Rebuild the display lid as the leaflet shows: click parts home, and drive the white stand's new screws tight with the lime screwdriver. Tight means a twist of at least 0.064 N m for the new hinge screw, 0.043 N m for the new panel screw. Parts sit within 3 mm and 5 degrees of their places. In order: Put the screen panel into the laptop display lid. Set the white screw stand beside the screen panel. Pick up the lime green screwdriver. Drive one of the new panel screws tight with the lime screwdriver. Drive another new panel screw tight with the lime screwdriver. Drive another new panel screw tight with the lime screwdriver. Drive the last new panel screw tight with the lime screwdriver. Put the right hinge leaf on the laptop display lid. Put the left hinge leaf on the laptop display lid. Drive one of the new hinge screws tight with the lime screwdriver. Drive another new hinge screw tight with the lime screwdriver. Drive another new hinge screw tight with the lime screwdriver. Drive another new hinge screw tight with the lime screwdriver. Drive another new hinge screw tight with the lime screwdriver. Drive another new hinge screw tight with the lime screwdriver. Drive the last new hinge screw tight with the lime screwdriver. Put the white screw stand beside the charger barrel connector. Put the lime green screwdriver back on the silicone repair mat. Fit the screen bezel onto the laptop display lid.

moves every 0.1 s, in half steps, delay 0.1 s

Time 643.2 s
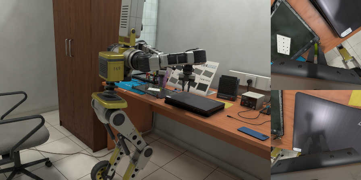C517 R595620647502600505593500464026e591547574 L553619672498600502458501409010e512552728

L500506500499572502500
L500506500500526500500
hold
hold
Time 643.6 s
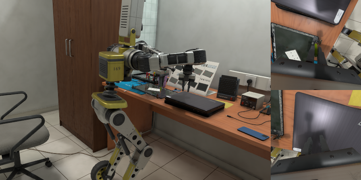C517 R595620647502600505593500464026e591547574 L553619671498600502432500427010e512552728

L500500500500490500500
L500496500501474498500
L500496500501446498500
L500496500501420498500
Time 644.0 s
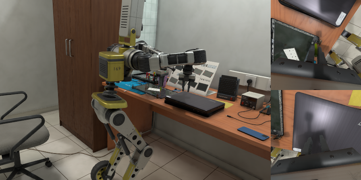C517 R596620647502600505593500464026e591547574 L553619671498600502448501414010e512552728

L500498500503398499500e501488498
L499500502503386499500
L499500502503380499500
L499500502501380498500
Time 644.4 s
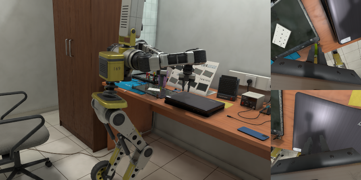C517 R596620647502600505593500464026e591547574 L553618672498600502527502404010e512550728

L500500500503380497500
L498500499503380497500e501490498
L498500499503380499500
L500500500501380498500
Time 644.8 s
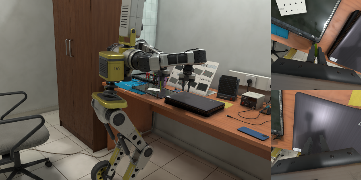C517 R596620647502600505593500464026e591547574 L553618672498600502592503461010e512549727

L500500500501380496500
L500500500503380497500e498486499
L500500500503378499500
L501500498503378499500
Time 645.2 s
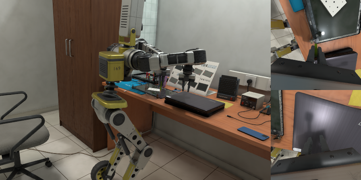C517 R596620647502600505593500464026e591547574 L553618672498600502588501548010e512547727

L500500500503380499500
L500500500503380497500
L500500500503380497500e502486494
L499500497503380497500
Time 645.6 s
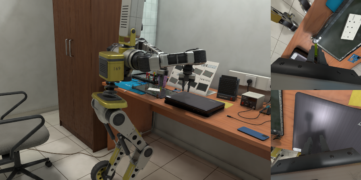C517 R596620647502600505593500464026e591547574 L553618672498600502517498598010e512545726

L501500498501378498500
L500500500501378498500
L500500500503380499500e503484492
L500500500503380499500
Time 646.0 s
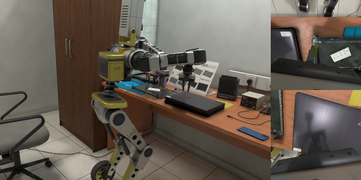C517 R596620647502600505593500464026e591547574 L553618671498600502433498575010e512543726

L502500501503380497500
L502500501503380497500
L501500498503380499500
L500500500503386499500
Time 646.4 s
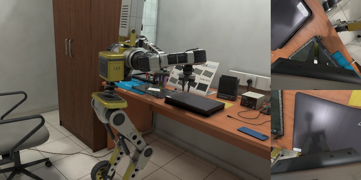C517 R596620647502600505593500464026e591547574 L553618671498600502400498494010e512540724

L499504502501428498500
L500508500
L500506500500496500500
L500506500500508500500
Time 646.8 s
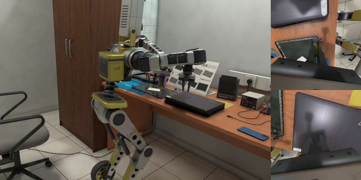C517 R595620647502600505593500464026e591547574 L553619671498600502407499463010e512540724

L500506500497550501500
L500506500497596501500e499506504
L498506499497618503500
L498506499497622501500
